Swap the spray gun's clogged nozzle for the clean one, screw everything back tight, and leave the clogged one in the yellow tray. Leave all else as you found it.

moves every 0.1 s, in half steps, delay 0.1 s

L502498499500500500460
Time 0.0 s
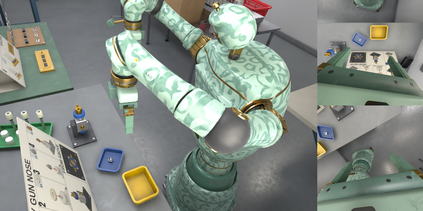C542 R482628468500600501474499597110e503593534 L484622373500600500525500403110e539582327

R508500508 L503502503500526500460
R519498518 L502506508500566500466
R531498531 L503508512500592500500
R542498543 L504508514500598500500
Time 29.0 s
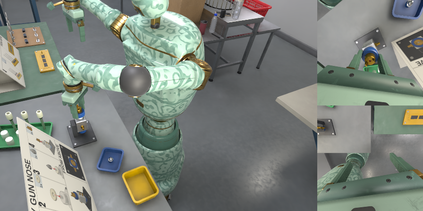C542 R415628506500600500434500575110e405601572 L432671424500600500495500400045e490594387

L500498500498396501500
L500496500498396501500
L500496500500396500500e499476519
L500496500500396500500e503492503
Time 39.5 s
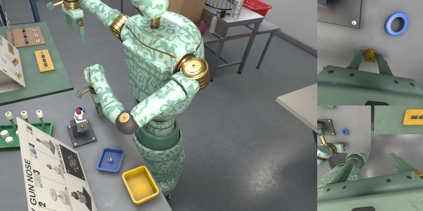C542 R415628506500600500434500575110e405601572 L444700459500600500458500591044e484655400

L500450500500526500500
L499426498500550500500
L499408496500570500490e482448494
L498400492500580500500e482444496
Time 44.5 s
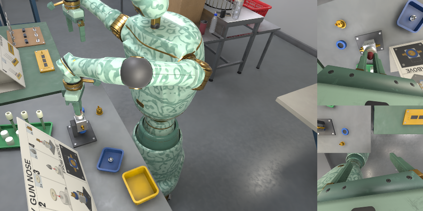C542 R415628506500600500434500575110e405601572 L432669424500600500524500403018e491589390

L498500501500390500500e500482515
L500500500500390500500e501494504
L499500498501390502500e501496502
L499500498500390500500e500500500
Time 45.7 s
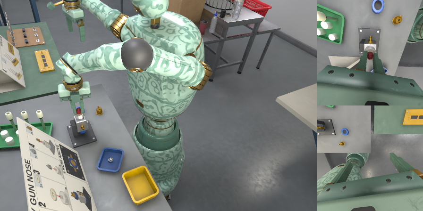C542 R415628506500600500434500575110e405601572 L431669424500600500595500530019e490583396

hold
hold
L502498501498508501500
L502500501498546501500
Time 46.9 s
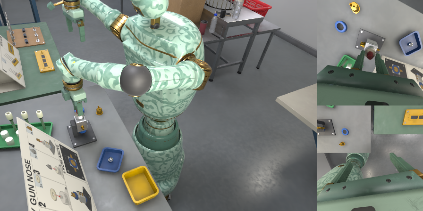C542 R415628506500600500434500575110e405601572 L431669424500600500540500408031e491600384

L501500502498608501500
L502500501498608501500
L502500499500608500500
L500500500500608500500
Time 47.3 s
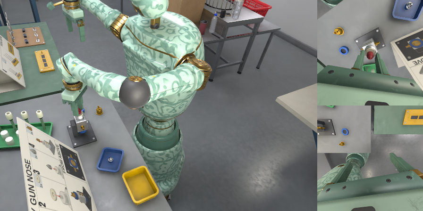C542 R415628506500600500434500575110e405601572 L431669424500600500461500408031e490609381

L500500500500608500500
L501500502498608501500
L502500499498608501500
L502500499500608500500
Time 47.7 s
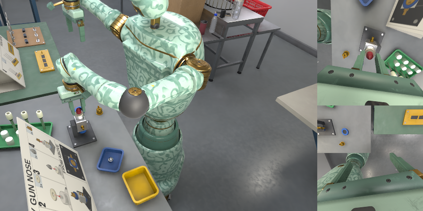C542 R415628506500600500434500575110e405601572 L431669424500600500406500466031e490617380

L500500500499608498500
L501500502498610501500
L501500502498608501500
L502500501500608500500e496544507
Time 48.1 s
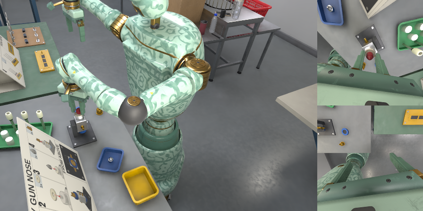C542 R415628506500600500434500575110e405601572 L431669424500600500411500546031e489625381

L502500501500608500500
L502500499500608500500
L500500500498610501500
L500500500498608501500
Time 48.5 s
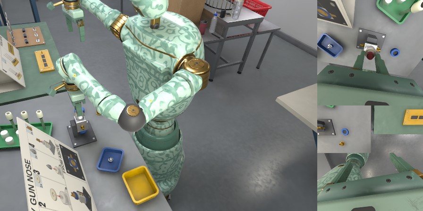C542 R415628506500600500434500575110e405601572 L432669424500600500472500596031e488634383

L501500502500608500500e498516507
L501500502500608500500e499500502
L502498501498610501500e499500502
L502498501500610500500e499506502
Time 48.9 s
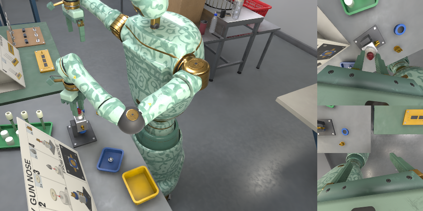C542 R415628506500600500434500575110e405601572 L431669424500600500551500586031e488636384

L500500500499608498500
L500500500499608498500
L502500499500600500500
L502498501500564500500
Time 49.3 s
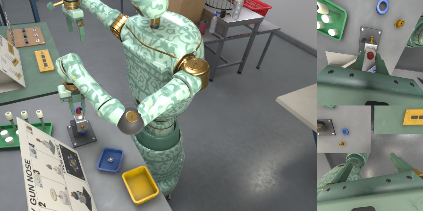C542 R415628506500600500434500575110e405601572 L431669424500600500598500521031e488641386

hold
L500500500
L500500500
L500500500500500500469
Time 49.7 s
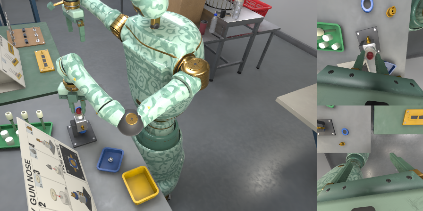C542 R415628506500600500434500575110e405601572 L432669424500600500600500503031e487641386

hold
hold
hold
L500498500500492500500
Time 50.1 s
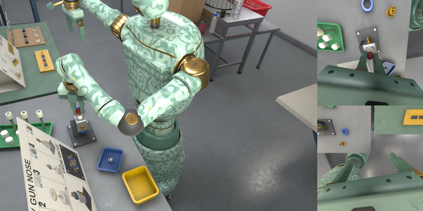C542 R415628506500600500434500575110e405601572 L432669424500600500600500503019e487641387

L500498500501454502500
L500498500501414502500e503478489
L502498499500394500500
L502498499500390500500
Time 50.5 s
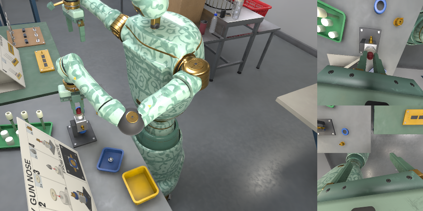C542 R415628506500600500434500575110e405601572 L432669424500600500585500553019e488637384

L502498499500390500500
L502498499500392500500e503462489
L502498499500392500500
L500498500500392500500
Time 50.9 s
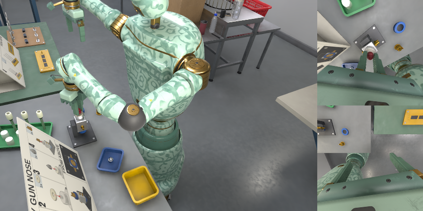C542 R415628506500600500434500575110e405601572 L431669424500600500519500598019e489629382

L500498500500390500500
L500498500500390500500
L502498499500392500500
L500498500500392500500
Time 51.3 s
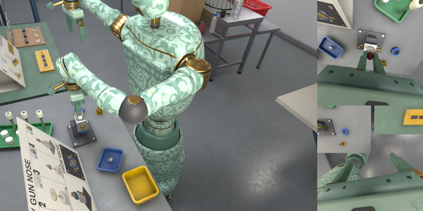C542 R415628506500600500434500575110e405601572 L431669424500600500441500581019e490619380

L500498500500392500500
L500498500500390500500
L501498502500392500500
L501498502500392500500
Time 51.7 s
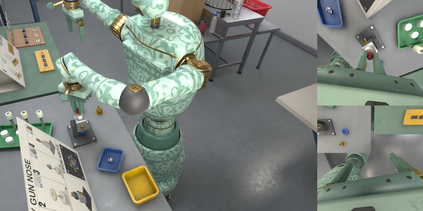C542 R415628506500600500434500575110e405601572 L432669424500600500401500511019e490610381

L501498502500392500500
L501498502500390500500
L500498500501392502500
L500498500501392502500
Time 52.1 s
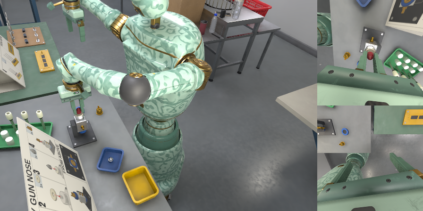C542 R415628506500600500434500575110e405601572 L432669424500600500424500435019e491601384

L500498500500392500500
L500498500500390500500
L500498500500390500500
L500498500500392500500
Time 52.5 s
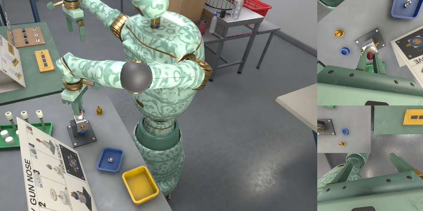C542 R415628506500600500434500575110e405601572 L432669424500600500496500400019e491593388

L500498500500394500500
L500498500500392500500e502468522
L500498500500392500500e501486510
L500498500500392500500e501494504
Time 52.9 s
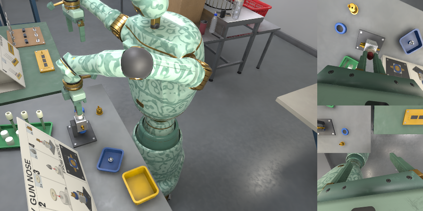C542 R415628506500600500434500575110e405601572 L432669424500600500570500428019e491587392

L500498500500392500500e502498499
L500498500500390500500e502498499
L500498500500390500500
L500498500500398500500
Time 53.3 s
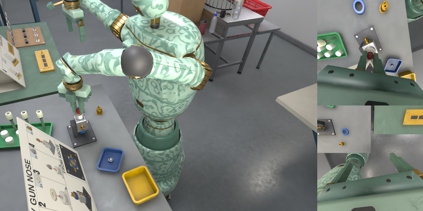C542 R415628506500600500434500575110e405601572 L431669424500600500600500502019e491585393

L500498500498436501500
hold
hold
hold
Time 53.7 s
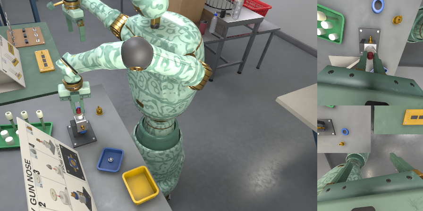C542 R415628506500600500434500575110e405601572 L431669424500600500595500530019e490582396

hold
L500498500500500500500
hold
L500496500
hold
hold
L500496500500500500511
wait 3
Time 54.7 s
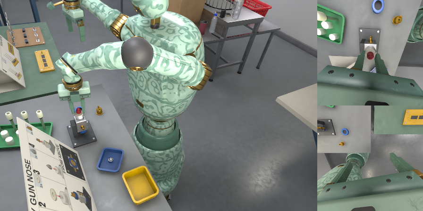C542 R415628506500600500434500575110e405601572 L431669424500600500595500530030e490582396

L502500499500524500500
L502500499500568500500
L502502499500598500500
L500500500500608500500
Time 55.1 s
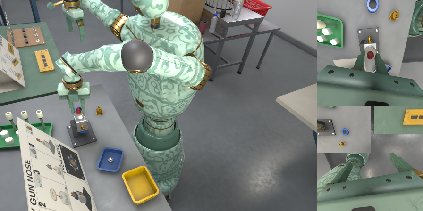C542 R415628506500600500434500575110e405601572 L431669424500600500600500497030e491587392

L500500500500608500500
L500500500500608500500
L502500501500608500500
L502500499500608500500
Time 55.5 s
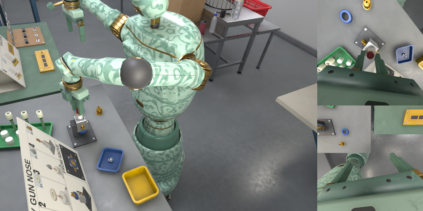C542 R415628506500600500434500575110e405601572 L431669424500600500566500425030e491596386

L502500499498610501500
L500500500498610501500
L501500502500608500500
L501500502500606500500
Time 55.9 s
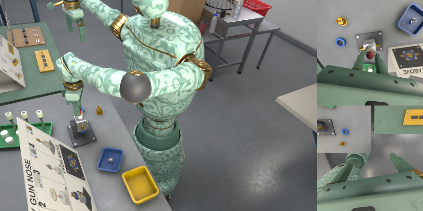C542 R415628506500600500434500575110e405601572 L431669424500600500490500401030e490605382

L500498500500608500500
L502498499500608500500
L502500501498608501500
L501500502498608501500
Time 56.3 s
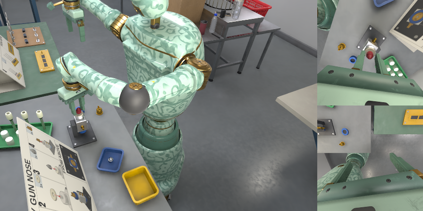C542 R415628506500600500434500575110e405601572 L432669424500600500421500439030e490614380

L500500500500608500500
L500500500499610498500
L502500499498608501500
L501500502498608501500
